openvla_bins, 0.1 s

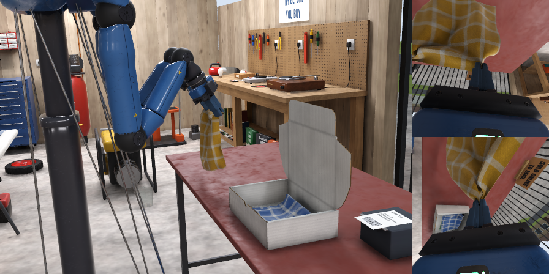R 45 -86 1502, 55 77 32, 49 -61 62, 4. L 4 -119 1658, 55 78 31, -20 -23 95, 3. Base. Camera 527, -5 -97 -22

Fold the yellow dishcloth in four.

122 127 137 127 137 129 0 130 127 137 129 142 131 13 128 128 128
